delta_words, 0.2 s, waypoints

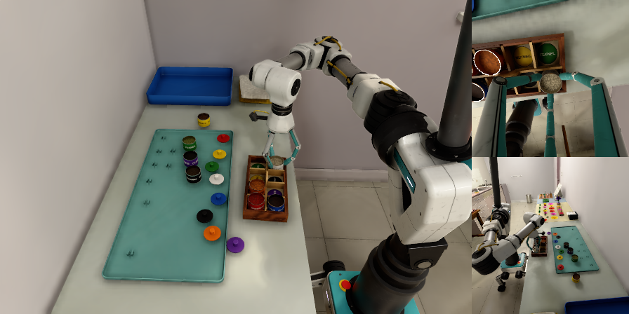R 137 702 760, 1 100 1, 67 -2 74, 43, tips 0 -27 199, 24 14 199, -25 15 199. Base. Camera 753, 0 67 74, 100 0 0

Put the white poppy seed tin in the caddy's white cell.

R right 0 open 4t500497500i503502500m498502500 B500500500
